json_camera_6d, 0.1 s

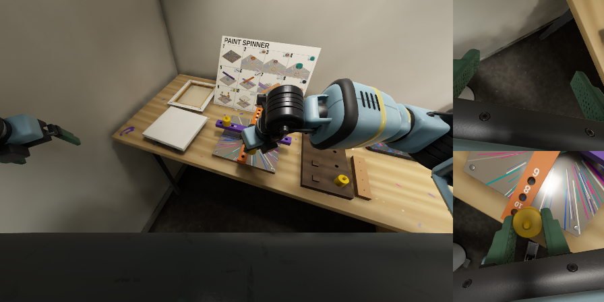R 83 -11 490, -13 32 94, 93 -30 23, 30. L -460 -3 396, -22 24 95, 86 -41 30, 110. Base. Head 0 53. Camera 505, 0 -60 -80
{"right": {"position": [0.083, -0.011, 0.490], "rotation": [-0.351, -0.901, 0.254, 0.927, -0.296, 0.231], "gripper": 0.030}, "left": {"position": [-0.460, -0.003, 0.396], "rotation": [-0.457, -0.881, 0.121, 0.862, -0.405, 0.304], "gripper": 0.110}, "base": [0.000, 0.000, 0.000], "head": [0.000, 0.924]}

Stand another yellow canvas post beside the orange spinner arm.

{"right": {"position": [0.078, -0.008, 0.493], "rotation": [-0.359, -0.898, 0.252, 0.923, -0.303, 0.235], "gripper": 0.001}, "left": {"position": [-0.460, -0.004, 0.396], "rotation": [-0.457, -0.881, 0.120, 0.862, -0.406, 0.303], "gripper": 0.110}, "base": [0.000, 0.000, 0.000], "head": [0.000, 0.923]}
